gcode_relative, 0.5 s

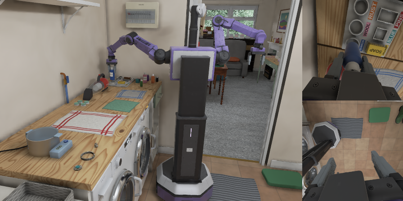R 76 -515 1210, 0 0 -100, 0 -100 0, 94. L 423 694 1049, 0 1 -100, -16 -99 -1, 46. Base. Camera -1710 302 1509, 94 0 -33, 1 -100 1

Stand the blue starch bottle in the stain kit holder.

T2 G91 G1 X0.4 Y0.2 Z-11.4 A0.2 B0.1 C0.0 S42.3
